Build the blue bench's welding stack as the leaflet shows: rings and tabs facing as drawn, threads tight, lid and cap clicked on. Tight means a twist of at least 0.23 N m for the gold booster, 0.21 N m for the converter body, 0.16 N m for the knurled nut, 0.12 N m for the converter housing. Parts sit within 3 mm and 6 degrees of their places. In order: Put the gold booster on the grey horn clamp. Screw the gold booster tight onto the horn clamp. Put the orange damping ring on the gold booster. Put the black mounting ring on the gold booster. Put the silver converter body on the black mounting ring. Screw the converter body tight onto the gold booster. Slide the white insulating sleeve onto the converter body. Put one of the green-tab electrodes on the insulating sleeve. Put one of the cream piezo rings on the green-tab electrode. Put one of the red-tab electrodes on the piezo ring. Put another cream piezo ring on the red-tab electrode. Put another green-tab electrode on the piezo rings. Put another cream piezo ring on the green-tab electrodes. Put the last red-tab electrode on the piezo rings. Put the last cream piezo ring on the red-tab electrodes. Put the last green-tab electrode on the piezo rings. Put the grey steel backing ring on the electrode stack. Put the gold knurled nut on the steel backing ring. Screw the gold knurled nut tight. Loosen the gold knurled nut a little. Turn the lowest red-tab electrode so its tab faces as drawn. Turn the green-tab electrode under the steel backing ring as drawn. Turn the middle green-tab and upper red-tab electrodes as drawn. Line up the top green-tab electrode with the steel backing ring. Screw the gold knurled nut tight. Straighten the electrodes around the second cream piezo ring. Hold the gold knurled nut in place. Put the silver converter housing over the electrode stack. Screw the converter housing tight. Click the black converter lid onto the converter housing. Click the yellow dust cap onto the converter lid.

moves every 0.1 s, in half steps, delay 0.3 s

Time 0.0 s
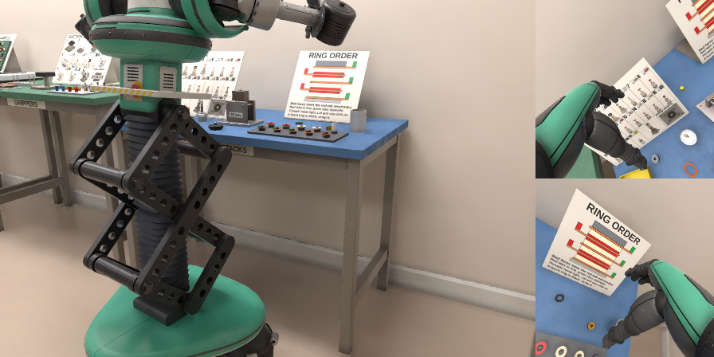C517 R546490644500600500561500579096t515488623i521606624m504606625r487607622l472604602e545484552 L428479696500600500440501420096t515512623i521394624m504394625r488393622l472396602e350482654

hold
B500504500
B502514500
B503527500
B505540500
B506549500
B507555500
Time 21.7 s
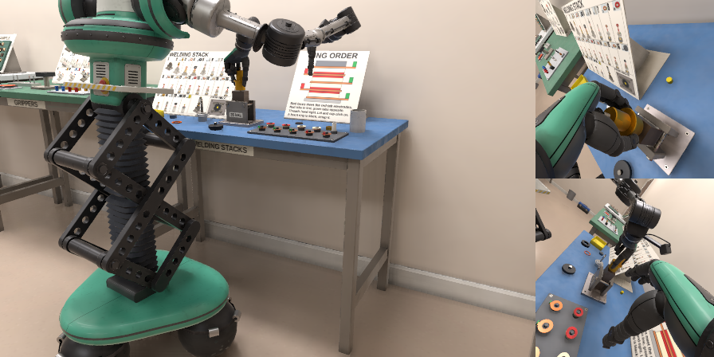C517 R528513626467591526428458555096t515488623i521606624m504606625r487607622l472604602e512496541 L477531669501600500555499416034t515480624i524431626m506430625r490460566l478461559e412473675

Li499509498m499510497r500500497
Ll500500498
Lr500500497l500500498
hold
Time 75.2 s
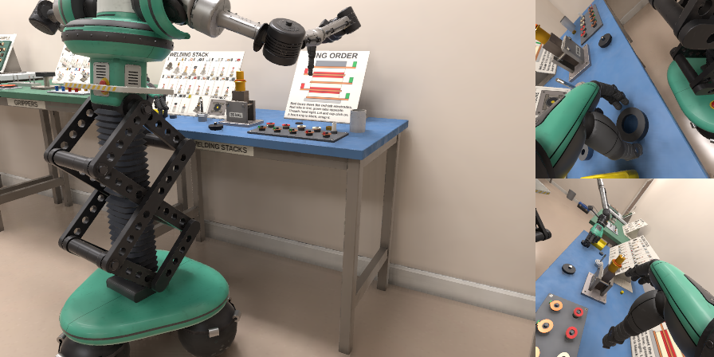C517 R528513626467591526428458555096t515488623i521606624m504606625r487607622l472604602e513496541 L389566681500600501411499545066t515495625i524413626m506414625r490460566l478461559e303473672

Li500505500m500505500
Lt500496500i500505500m500505500
Lt500501500i500505500m500501500
Li500505500m500499500
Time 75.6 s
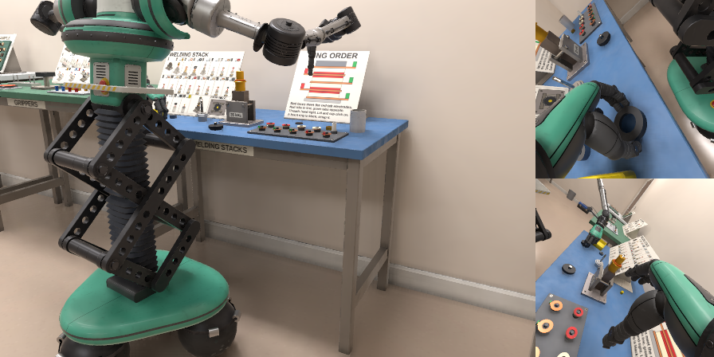C517 R528513626467591526428458555096t515488623i521606624m504606625r487607622l472604602e513496541 L389567681500600501411499545058t515491624i524417626m506419625r490460566l478461559e303473672

Lt500496500i500501500m500502500
Lt500488500i500502500m500505499r500499498l501500498
Lt501483498i499505499m500508498r500500497
Li499506499r500500497l501500497
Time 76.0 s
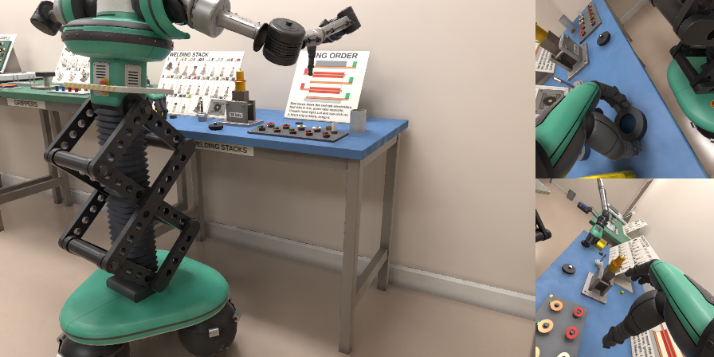C517 R528513626467591526428458555096t515488623i521606624m504606625r487607622l472604602e513496541 L389567681500600501411499545055t515491624i524422626m506421626r490460566l478461559e303473672

Lt501484498i499508499m500509498r500500497
Lr500500497l501500497
Lr500500497
Lr500500497l500500498
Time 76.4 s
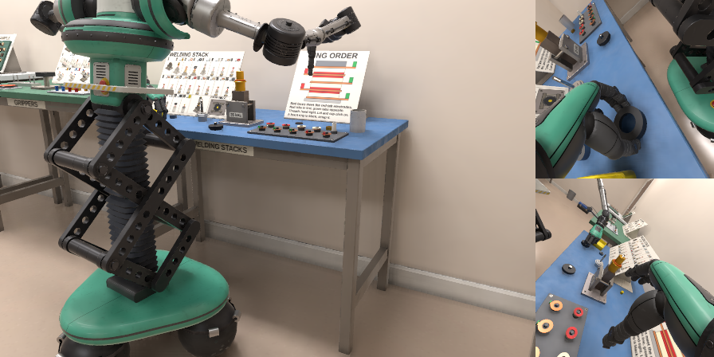C517 R528513626467591526428458555096t515488623i521606624m504606625r487607622l472604602e513496541 L389567681500600501411499545051t515488624i524421625m506422625r490460563l479461557e303473672

Lr500499497l500500498
L499498498
L499490498l500499498
L502476499r499499498
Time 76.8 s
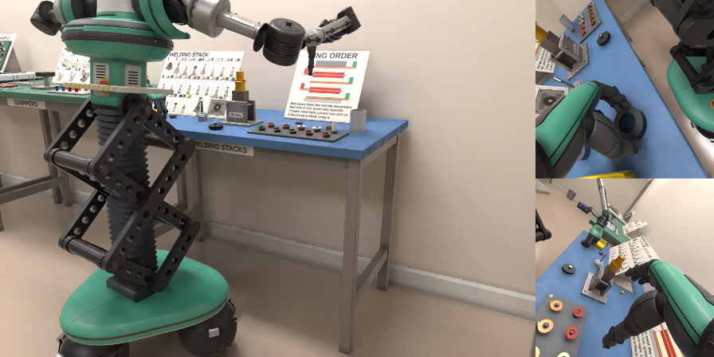C517 R528513626467591526428458555096t515488623i521606624m504606625r487607622l472604602e513496541 L389567681500600501411499545051t515488624i524422626m506422625r490460560l479461554e303473672

L508444502500498500500
L517414506500496500500
L541394511500488500500r500498499l500499499
L565388513498480501500
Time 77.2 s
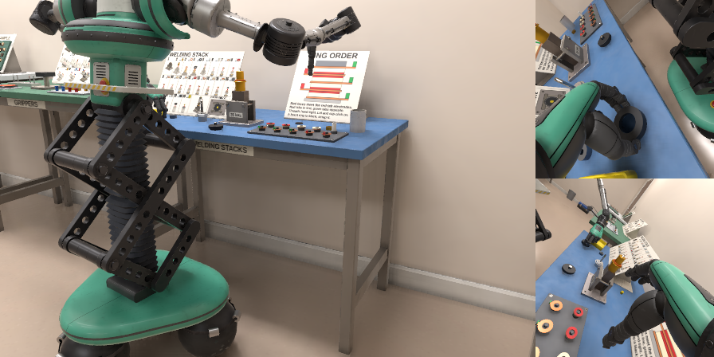C517 R528513626467591526428458555096t515488623i521606624m504606625r487607622l472604602e513496541 L389565681500600501411499545051t515488624i524422626m506422625r490459557l479460552e302472672

L589392514498472501500
L604402512500468500500
L613414509500464500500e564498567
L618422501500460500500e580492572
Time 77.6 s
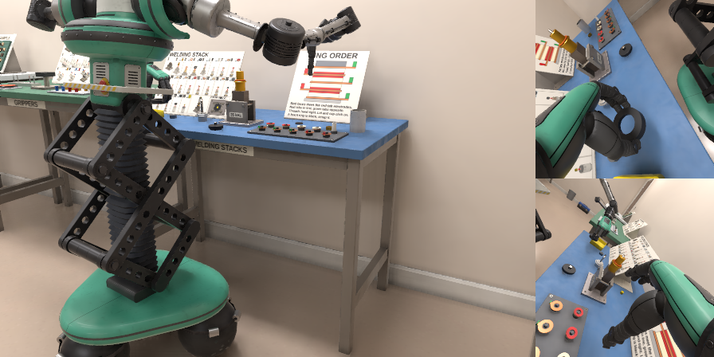C517 R528513626467591526428458555096t515488623i521606624m504606625r487607622l472604602e512496541 L399542683500600501406499535051t515488624i524423625m506422625r490457556l478459551e302470672

L623426497500458500500e597484573
L625434488499458498500e613480569
L631438483501458497500
L631446476501458497500
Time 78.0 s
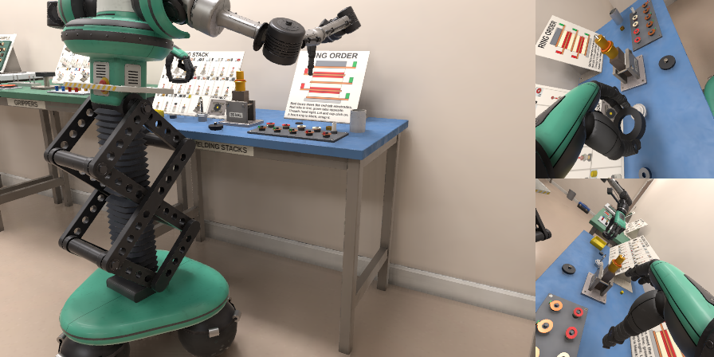C517 R528513626467591526428458555096t515488623i521606624m504606625r487607622l472604602e512495541 L420526684499600501401499514051t515488624i524423625m506422625r490457556l478459551e313470683

L631452467502462499500
L629460460502464499500
L625476453502470499500e655474501
L615494451501476497500e638480488
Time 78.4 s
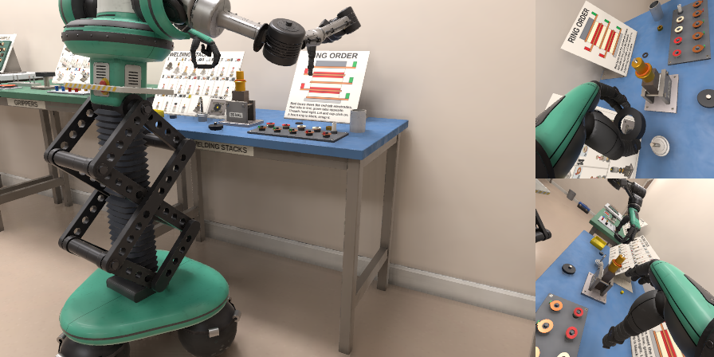C517 R528513626467591526428458555096t515488623i521606624m504606625r487607622l472604602e513496541 L449512680500600500402500481051t515488624i524423625m506422625r490457556l478459551e347464697

L577516461501484497500e593494486
L538528478
L512522493
L502512499500500500500
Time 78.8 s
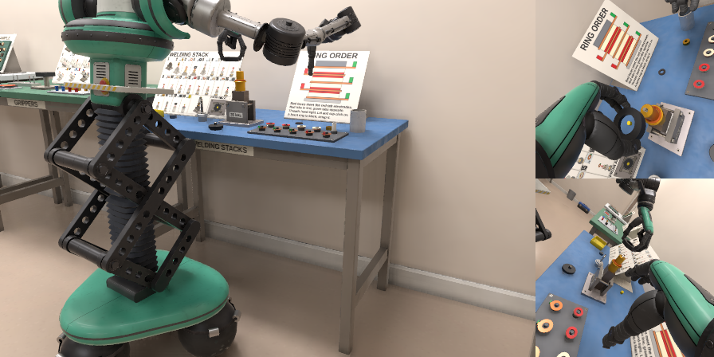C517 R528513626467591526428458555096t515488623i521606624m504606625r487607622l472604602e512496541 L472507672500600500407500464051t515488624i524423625m506422625r490457556l478459551e370460697

hold
L500500500
L500500500
L502508499501500497500
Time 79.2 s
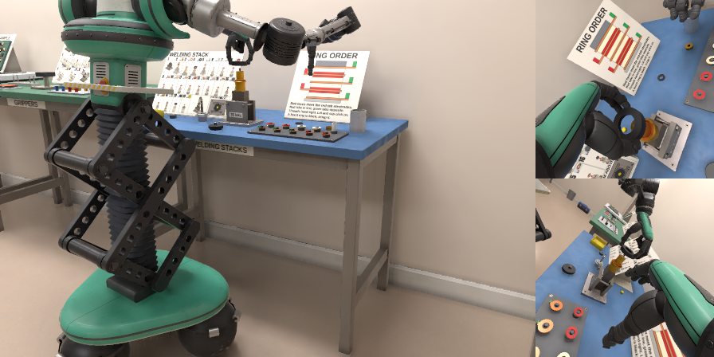C517 R528513626467591526428458555096t515488623i521606624m504606625r487607622l472604602e512496541 L477512669501600500408501461051t515488624i524423625m506422625r490457556l478459551e376461696

L501520497
L501534497502500499500
L499544498502500499500
L500550500
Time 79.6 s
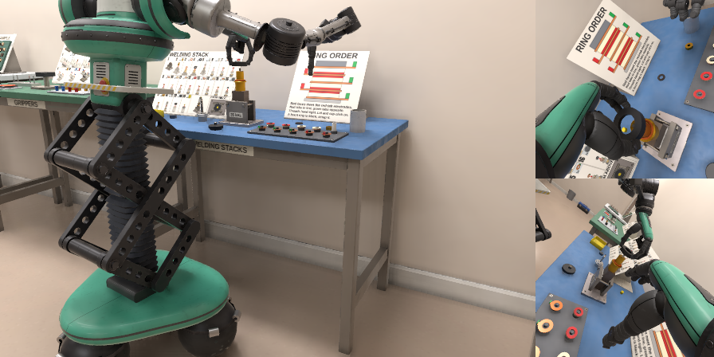C517 R528513626467591526428458555096t515488623i521606624m504606625r487607622l472604602e512496541 L477513669502600500408502461051t515488624i524423625m506422625r490457556l478459551e376462696

L500548500
L499538498e504512500
L499524498
L500510500
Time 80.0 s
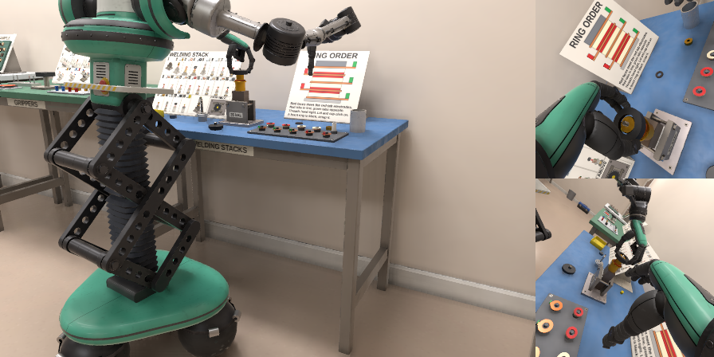C517 R528513626467591526428458555096t515488623i521606624m504606625r487607622l472604602e512496541 L477521669502600501408502461051t515488624i524423625m506422625r490457556l478459551e377466696

L500502500
hold
hold
Lt500492499i500503499m500504499
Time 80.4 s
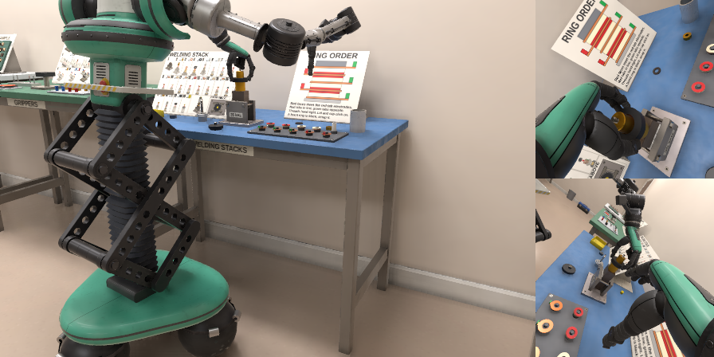C517 R528513626467591526428458555096t515488623i521606624m504606625r487607622l472604602e513496541 L477526669502600501408502461051t515488624i524423625m506422625r490457556l478459551e377468696

Lt500499500i500500501m500501500
Lt500501500i500499500m500499500
Lt500501500i500498500m500498500
Lt500502500i500498500m500498500
Lt500503500i500497500m500497500
L500500500t500506500i500492500m500493500r500502504l500501501
Lt500503500l500502505
Lt500501500r500502507l500501504
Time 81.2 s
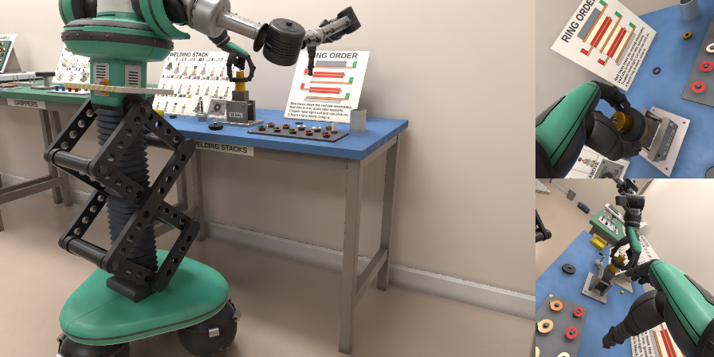C517 R528513626467591526428458555096t515488623i521606624m504606625r487607622l472604602e513496541 L477527669502600501408502461057t515492624i524420626m506419625r490457556l478459551e377468696

Lt500499500l501501506
Lr500500504
Lr500500502l501500504
Lr500500502
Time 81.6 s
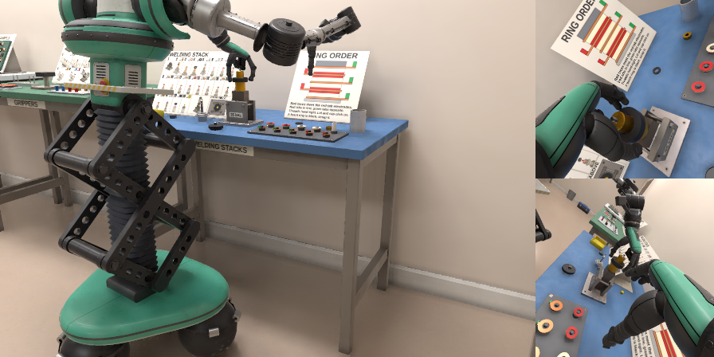C517 R528513626467591526428458555096t515488623i521606624m504606625r487607622l472604602e513496541 L477527669502600501408502461067t515494624i524413626m506413625r490460563l478461556e377468696

hold
hold
L498482501
L498462501t500502500i500498500m500498500
L493438504500498500500
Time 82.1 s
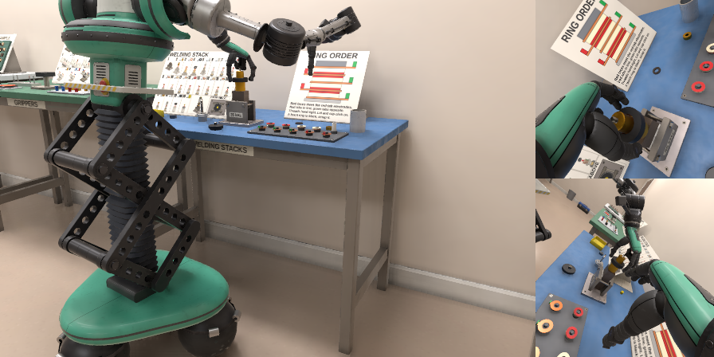C517 R528513626467591526428458555096t515488623i521606624m504606625r487607622l472604602e513496541 L477527669502600501408502461066t515494624i524413626m506413625r490459565l479461560e377468696

L481428506500494500500m500498500
L448446523500480500500e451468507
L413480538498464501500
L396520548499446503500
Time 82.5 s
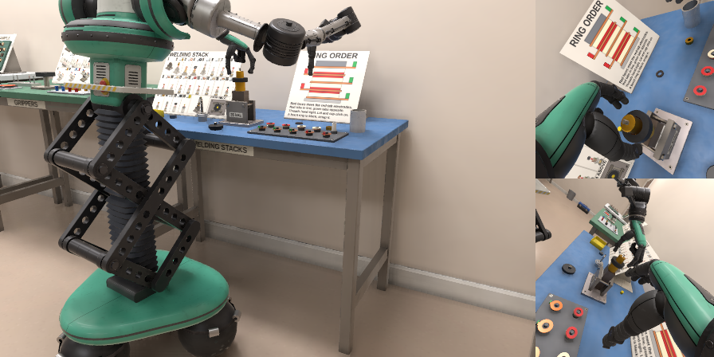C517 R528513626467591526428458555096t515488623i521606624m504606625r487607622l472604602e513496541 L476518669502600501409502460069t515495624i524411626m506411625r490459566l479461560e376465696

L393550547499434503500
L401570545499428503500e452526505
L408584541498430501500e466532501
L421590536499438503500e473540502
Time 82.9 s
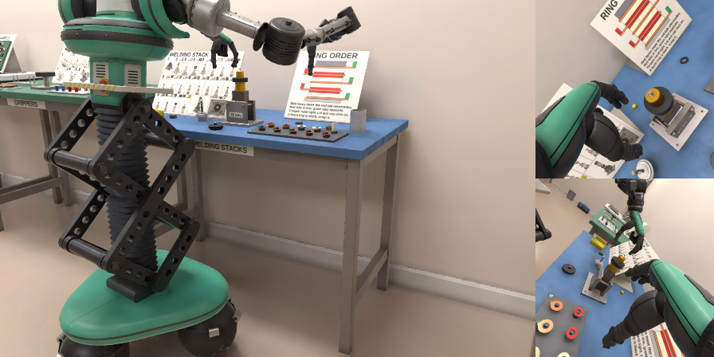C517 R527513626467591526428458555096t515488623i521606624m504606625r487607622l472604602e512495541 L457517678502600501428502431070t515496624i524411626m506410625r490459566l479461560e361464698

L434590529499450503500e486540499
L455568519501468502500
L475548509501484502500
L492524502
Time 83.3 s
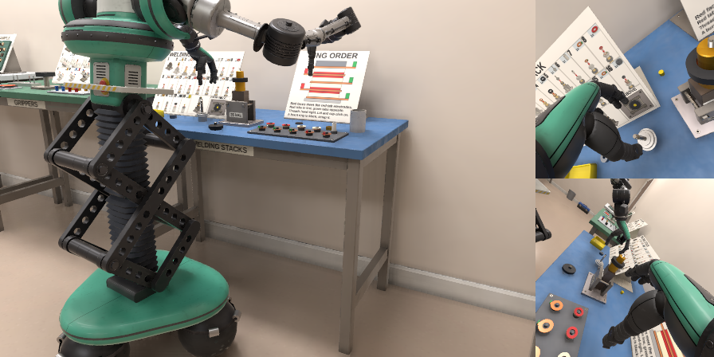C517 R528513626467591526428458555096t515488623i521606624m504606625r487607622l472604602e512495541 L440535685501600500464501407070t515496624i524411626m506410625r490459566l479461560e354471698

hold
L500500500500500500500
hold
L500502500t500496500i500502500m500503500
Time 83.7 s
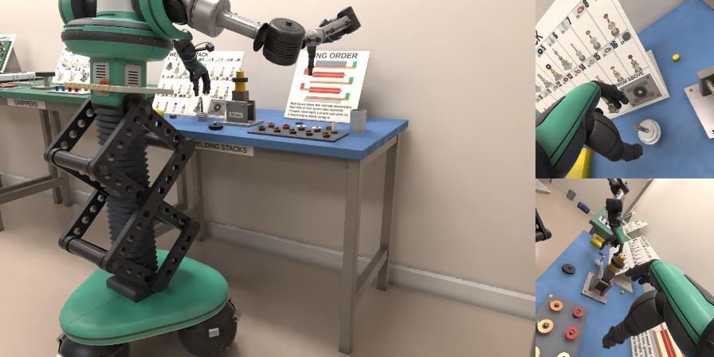C517 R528513626467591526428458555096t515488623i521606624m504606625r487607622l472604602e512496541 L437541687501600501471501404070t515496624i524411626m506410625r490459566l479461560e354474698

L500514500i499500500m500501500
L498530501t500489500i499504500m500505500r500500499l500500499
L498550501t500499500i500503500m500503500r500500501l500501500
L499566498t500493500i500504500m500504500r500501500l500500499
L499574498t500504500i500501500m500500499r500500501l500500501e514530497
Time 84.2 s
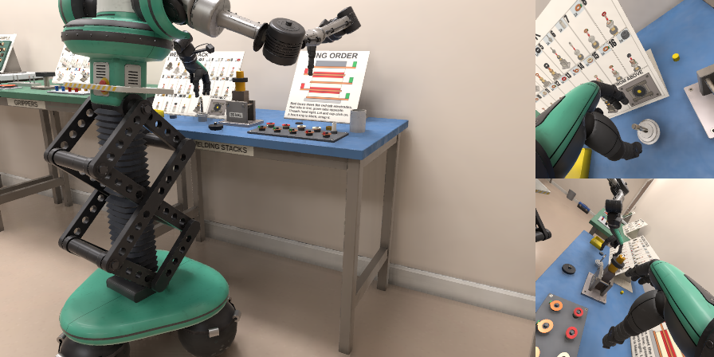C517 R528513626467591526428458555096t515488623i521606624m504606625r487607622l472604602e512496541 L437544687501600501471501404063t515490624i523412626m506413625r490459565l479461560e354475698

L499570498t500503500m500499500e516526496
L500552500m500499500
L499534498t500497500i500502500m500503500
L499516498t500495500i500504500m500505500
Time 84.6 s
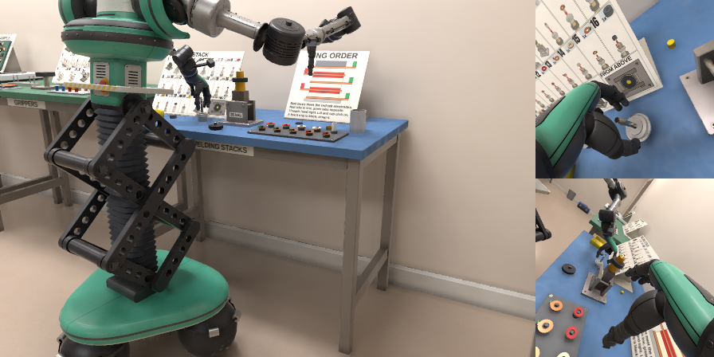C517 R528513626467591526428458555096t515488623i521606624m504606625r487607622l472604602e512496541 L437557687500600501471501404058t515489624i523415626m506415625r490460566l479461560e356480697

Lt500495500m500505500l500500499
Lt499500500i500504500m500505500
Lt500501500i500505500m500505500
Li500505500m500505500
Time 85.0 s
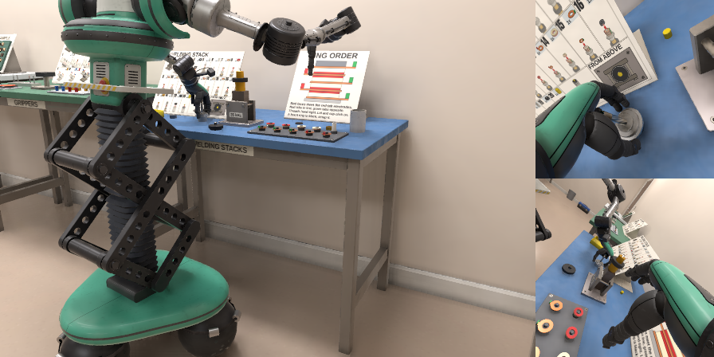C517 R528513626467591526428458555096t515488623i521606624m504606625r487607622l472604602e512495541 L437563687500600501471501404054t515488624i523419626m506419625r490460566l478461560e358483697

Li500505500m500499500
L500500500i500506500
Lt500495500i500502500m500502500
Lt501486499i500505499m500508499r500500498l501500498
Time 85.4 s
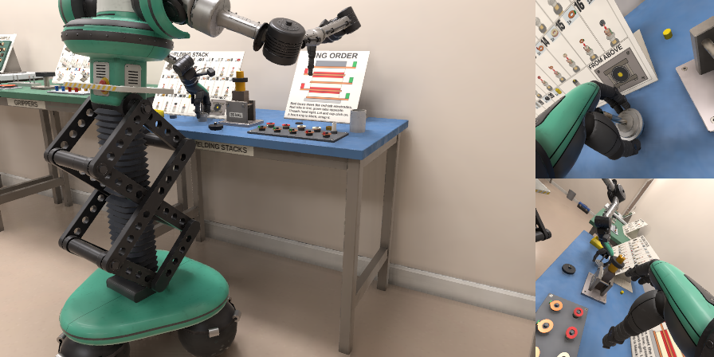C517 R528513626467591526428458555096t515488623i521606624m504606625r487607622l472604602e512495541 L437563687501600501471501404051t515489624i523424626m506423625r490460566l478461559e358483697

Lt501478497i499509498m500511498r500500497
Lt501477496i499511497m500510497r500500497l501499497
Lt501476496i499512498m500511497r500500497
Li499512498r500500497l501500498
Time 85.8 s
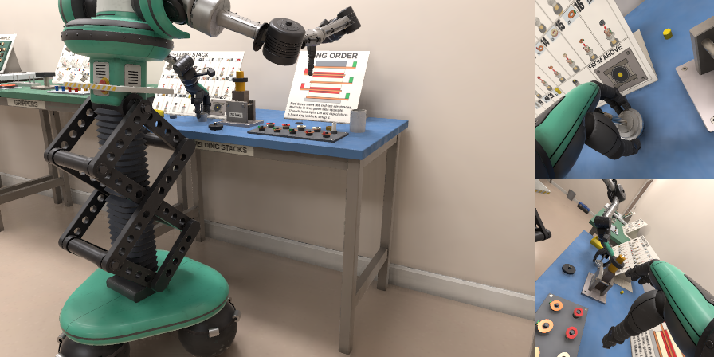C517 R528513626467591526428458555096t515488623i521606624m504606625r487607622l472604602e512495541 L437563687501600501471501404047t515487624i524425626m506424625r490460564l479461558e358483697

Lr500500497l500500498
Lr500500497l500500498
hold
L500498500t502476496r500499497l500499498
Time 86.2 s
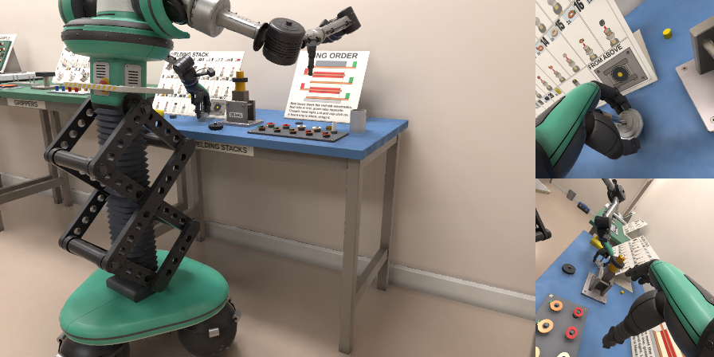C517 R528513626467591526428458555096t515488623i521606624m504606625r487607622l472604602e512495541 L437563687501600501471501404047t515487624i524426625m507425625r490460561l479460555e358483697

L500492500
L500478500
L500452500r499499499l500499499
L500424500500498500500e490464506
L503394498500492500500e497452506
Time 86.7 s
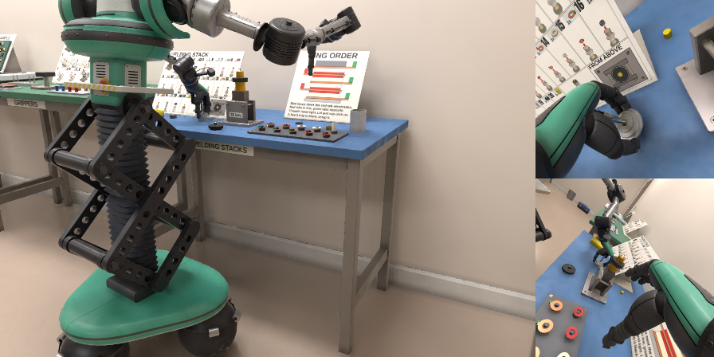C517 R528513626467591526428458555096t515488623i521606624m504606625r487607622l472604602e512495541 L437562687501600501471501404047t515487624i524426625m507425625r490459557l479459552e357483697

L511374496500484500500t503476496m499511497r500499499e512450505
L528368489500466500500e548456503
L545374481499446503500e593456497
L562382471499430503500e633434483
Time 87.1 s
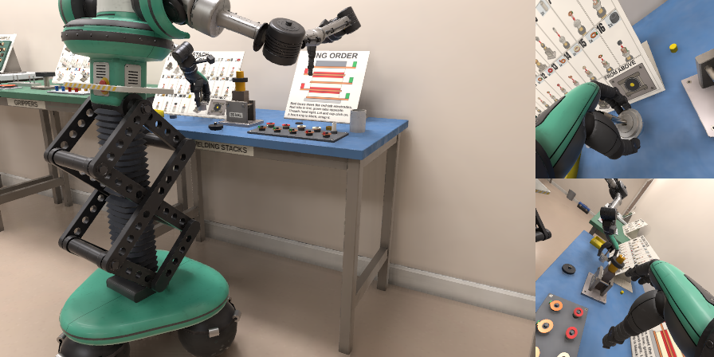C517 R528513626467591526428458555096t515488623i521606624m504606625r487607622l472604602e512496541 L437545687501600501475501403047t515487624i524426625m507425625r490458557l478458552e356474698

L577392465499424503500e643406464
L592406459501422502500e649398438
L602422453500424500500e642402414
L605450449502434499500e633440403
